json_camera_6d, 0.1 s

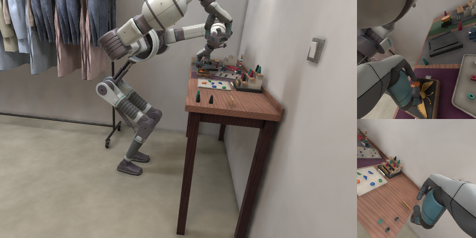R 175 -348 1102, -8 91 40, 97 -2 24, 8, tips 24 37 133, 26 78 135, 9 54 92. L 168 -362 1761, -9 90 43, 55 40 -73, 8, tips 24 -37 133, 26 -76 136, 8 -55 84. Camera 1270, 9 -92 -39
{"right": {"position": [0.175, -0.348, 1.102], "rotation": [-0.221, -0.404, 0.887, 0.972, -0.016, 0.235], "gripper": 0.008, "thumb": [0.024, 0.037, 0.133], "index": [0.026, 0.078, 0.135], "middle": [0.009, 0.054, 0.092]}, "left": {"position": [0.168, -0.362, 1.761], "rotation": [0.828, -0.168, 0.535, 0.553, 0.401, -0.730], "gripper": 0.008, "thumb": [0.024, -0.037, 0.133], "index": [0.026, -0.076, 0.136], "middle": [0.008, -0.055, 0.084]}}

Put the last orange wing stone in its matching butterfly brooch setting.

{"right": {"position": [0.175, -0.347, 1.102], "rotation": [-0.222, -0.404, 0.887, 0.972, -0.016, 0.235], "gripper": 0.009, "thumb": [0.024, 0.037, 0.134], "index": [0.026, 0.078, 0.135], "middle": [0.009, 0.054, 0.093]}, "left": {"position": [0.168, -0.356, 1.764], "rotation": [0.827, -0.160, 0.539, 0.555, 0.385, -0.737], "gripper": 0.000, "thumb": [0.024, -0.040, 0.132], "index": [0.027, -0.073, 0.135], "middle": [0.008, -0.055, 0.084]}}
